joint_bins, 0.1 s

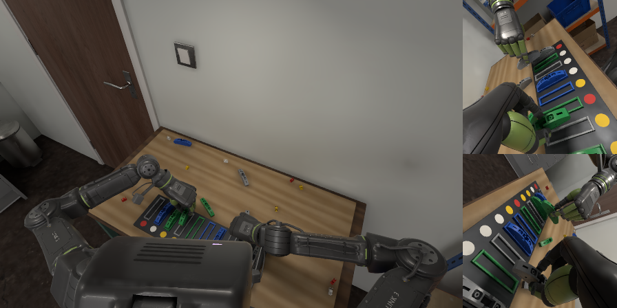R joints 85 35 -100 133 44 -51 23, 350 11 96, 34 1 -94, 12 99 5, 4, tips 15 32 124, 16 57 126, 7 45 63, -10 42 56, -22 42 51. L joints 42 67 -45 115 105 -73 -52, 363 223 95, -1 -3 -100, -1 100 -3, 4, tips 16 -31 124, 16 -57 125, 7 -45 63, -11 -43 56, -22 -42 51. Torso joints 389. Base. Camera 8 -79 883, 63 23 -74, 33 -94 -1

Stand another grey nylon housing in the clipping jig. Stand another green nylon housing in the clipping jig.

123 119 129 129 119 119 137 0 128 128 128 128 128 128 128 128 128 128 128 128 128 128 128 128 124 126 131 125 127 127 0 128 128 128 128 128 128 128 128 128 128 128 128 128 128 128 128 128 128 128
